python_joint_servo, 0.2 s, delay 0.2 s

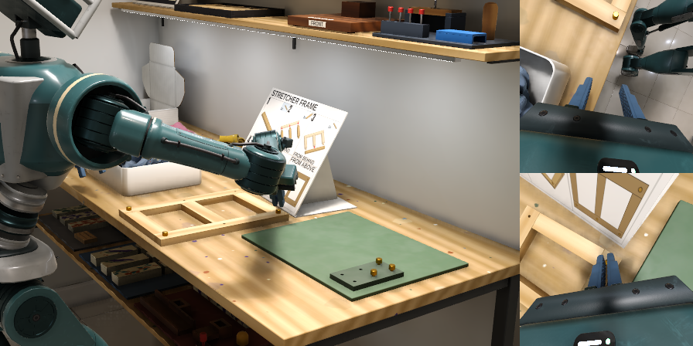R joints 67 38 -78 87 -119 55 20, 601 -141 850, 47 28 -84, 51 -86 0, 6. L joints 11 88 -24 125 -77 67 -60, 322 293 890, 0 -42 -91, -100 -1 0, 50. Torso joints 370. Base. Camera -669 -1429 1445, 66 70 -28, 73 -68 1
right.servo_j([1.165, 0.666, -1.353, 1.515, -2.069, 0.967, 0.345])
right.gripper.move(0.006)
left.servo_j([0.192, 1.541, -0.417, 2.180, -1.350, 1.162, -1.041])
left.gripper.move(0.050)
torso.move(0.370)
base.move(0.000, 0.000, 0.000)

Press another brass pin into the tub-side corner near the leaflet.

right.servo_j([1.201, 0.746, -1.361, 1.594, -2.063, 1.003, 0.428])
right.gripper.move(0.010)
left.servo_j([0.193, 1.542, -0.416, 2.181, -1.348, 1.164, -1.040])
torso.move(0.369)
